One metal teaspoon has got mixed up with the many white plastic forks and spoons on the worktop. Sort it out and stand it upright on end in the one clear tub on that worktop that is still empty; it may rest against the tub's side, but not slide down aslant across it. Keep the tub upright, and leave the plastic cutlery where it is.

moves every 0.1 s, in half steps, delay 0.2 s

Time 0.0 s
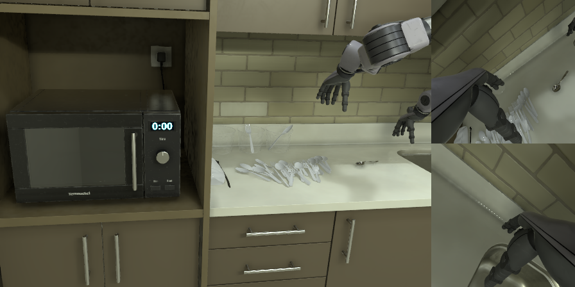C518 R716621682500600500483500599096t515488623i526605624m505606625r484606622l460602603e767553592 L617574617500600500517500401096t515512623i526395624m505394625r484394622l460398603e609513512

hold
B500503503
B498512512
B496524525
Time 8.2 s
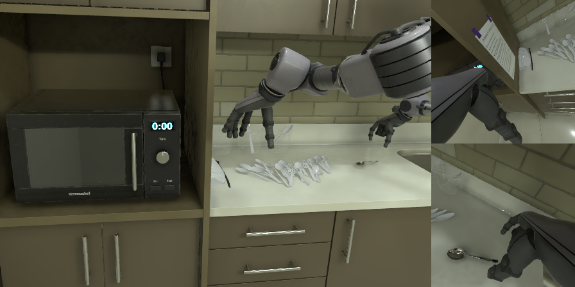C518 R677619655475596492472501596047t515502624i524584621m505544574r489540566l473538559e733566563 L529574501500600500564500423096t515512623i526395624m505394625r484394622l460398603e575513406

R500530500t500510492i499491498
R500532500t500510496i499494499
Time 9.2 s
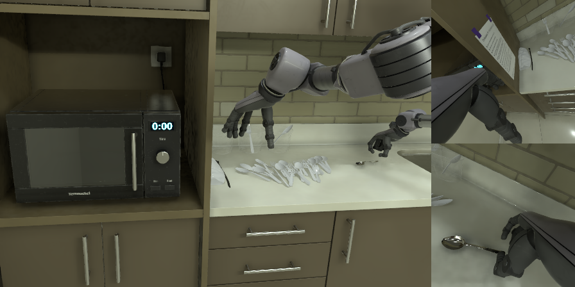C518 R677634655475596492472501596015t516525609i523566610m505544574r489540566l473538559e727566563 L529573501500600500564500423096t515512623i526395624m505394625r484394622l460398603e575513406

Rt500502500i500499500l500499500
Ri500502501r500500501l500500501
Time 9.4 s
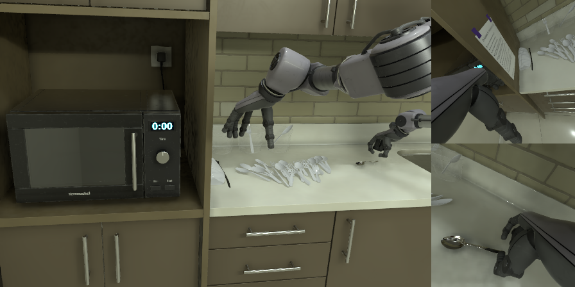C518 R677635655475596492472501596014t516525608i522564609m505544574r489540566l473538559e727566563 L529574501500600500564500423096t515512623i526395624m505394625r484394622l460398603e575513406

Rr500499500
Rm500501500
hold
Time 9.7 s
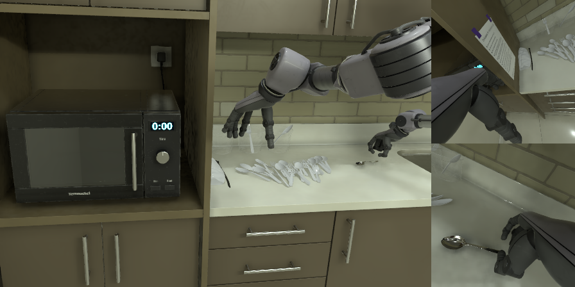C518 R677634655475596492472501596012t516527608i523565609m505543574r489540566l473537560e727566563 L529574501500600500564500423096t515512623i526395624m505394625r484394622l460398603e575513406

R500504500
R498508498500498500500
R494510498
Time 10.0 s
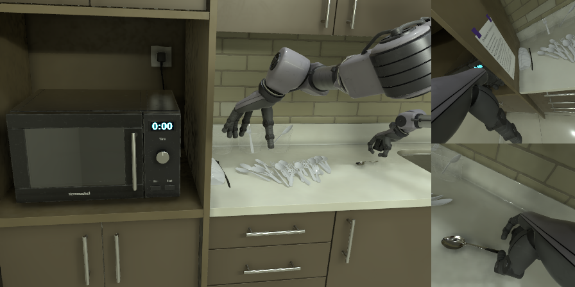C518 R677635655475596492472501596012t516527608i523565609m505544574r489540566l473537560e727566563 L529574501500600500564500423096t515512623i526395624m505394625r484394622l460398603e575513406

R494510498
R496512498
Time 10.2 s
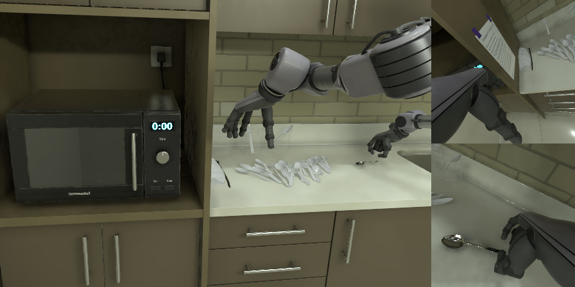C518 R677636655475596492472501596012t516527608i523565609m505544574r489540566l473537560e727566563 L529574501500600500564500423096t515512623i526395624m505394625r484394622l460398603e575513406

R498512498
R500512498
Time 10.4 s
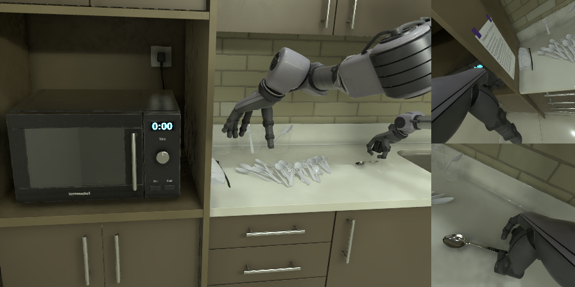C518 R676637655475596492471501596012t516527608i523565609m505544574r489540566l473537560e726566563 L528573501500600500564500423096t515512623i526395624m505394625r484394622l460398603e575513406

R500512500
R500512500500498500500
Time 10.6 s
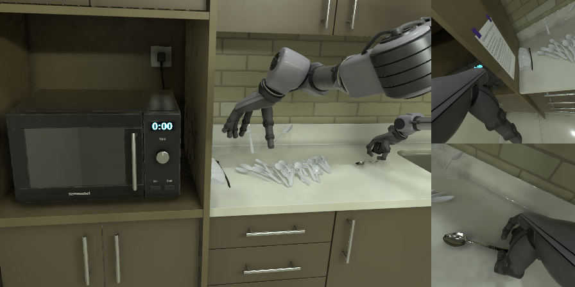C518 R676638654475596492471501596012t516527608i523565609m505544574r489540566l473537560e725566563 L529574501500600500564500423096t515512623i526395624m505394625r484394622l460398603e575513406

R500510500
R500506502
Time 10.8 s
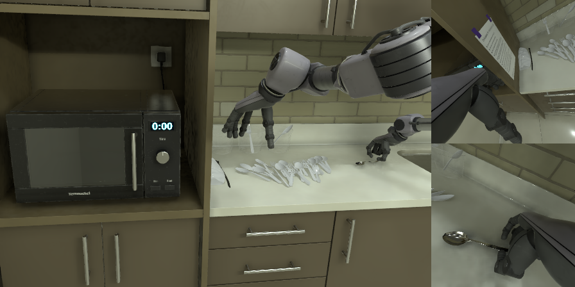C518 R676639654475596492471501596012t516527608i523565609m505544574r489540566l473537560e725566564 L529574501500600500564500423096t515512623i526395624m505394625r484394622l460398603e575513406

R500506500
R500506500
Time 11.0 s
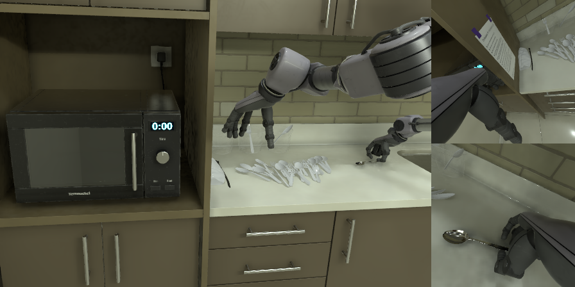C518 R676640654475596491471501596012t516527608i523565609m505544574r489540566l473537560e724566564 L529574501500600500564500423096t515512623i526395624m505394625r484394622l460398603e575513406

R500506500
R500506500
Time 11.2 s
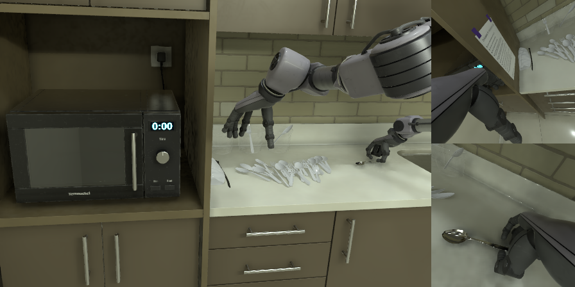C518 R676641654475596492471501596012t516527608i523565609m505544574r489540566l473537560e724566564 L529573501500600500564500423096t515512623i526395624m505394625r484394622l460398603e575513406

R500506500
R500506500
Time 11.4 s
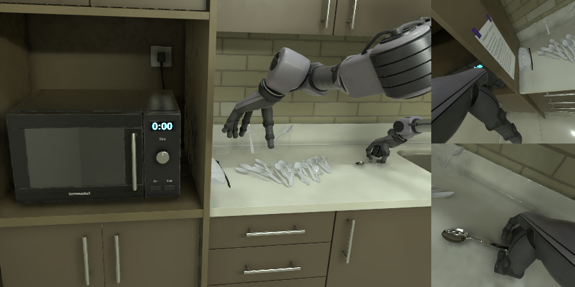C518 R676641654475596492471501596012t516527608i523565609m505544574r489540566l473537560e724566564 L529574501500600500564500423096t515512623i526395624m505394625r484394622l460398603e575513406

R500506500
R500506500
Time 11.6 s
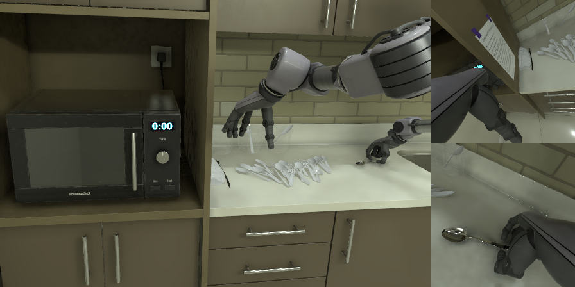C518 R676642654475596491471501596012t516527608i523565609m505544574r489540566l473537560e723566565 L529574501500600500564500423096t515512623i526395624m505394625r484394622l460398603e575513406

R500500500
Rt499500501
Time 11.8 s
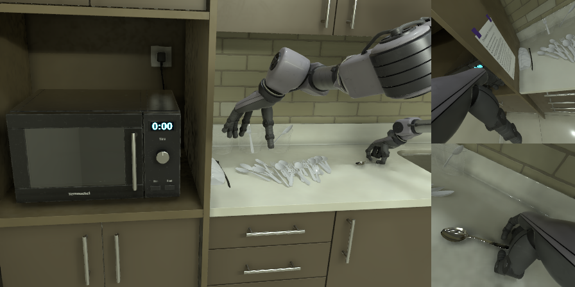C518 R676642654475596492471501596012t516527608i523565609m505544574r489540566l473537560e723566565 L529573501500600500564500423096t515512623i526395624m505394625r484394622l460398603e575513406

hold
Rt500500501
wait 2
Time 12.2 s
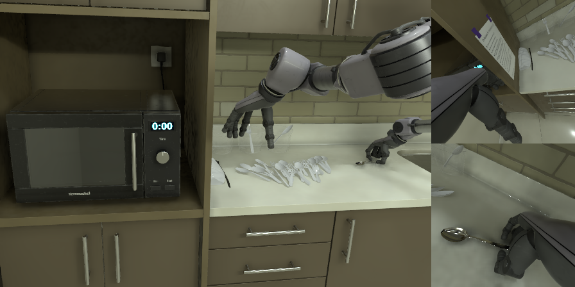C518 R676642654475596492471501596012t516527608i523565609m505544574r489540566l473537560e723566565 L529574501500600500564500423096t515512623i526395624m505394625r484394622l460398603e575513406

hold
R502502500t500504500i500496500
Rt500505500i500495500
Ri500495500
Ri500495500
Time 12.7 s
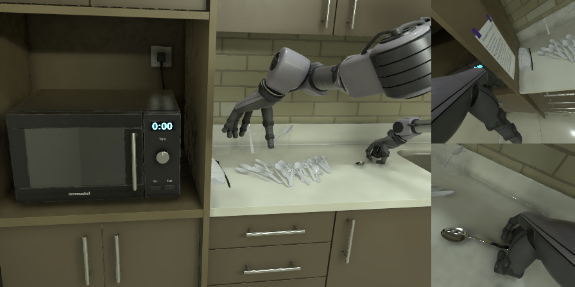C518 R676642654475596491471501596011t516528608i522564609m505544574r489540566l473537560e723566565 L529574501500600500564500423096t515512623i526395624m505394625r484394622l460398603e575513406

Ri500495500
Rt499502500i499495500
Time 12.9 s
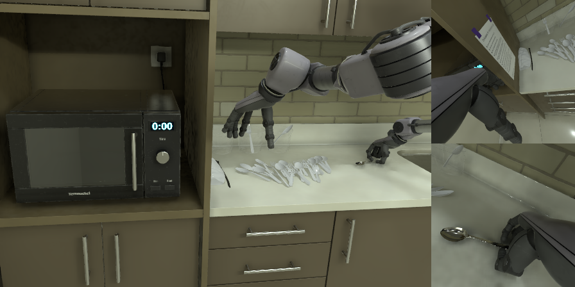C518 R676642654475596491471501596006t516531608i522561609m505544574r489540566l473537560e723566565 L529574501500600500564500423096t515512623i526395624m505394625r484394622l460398603e575513406

Rt499503500i499495500
Rt500504500i500495500
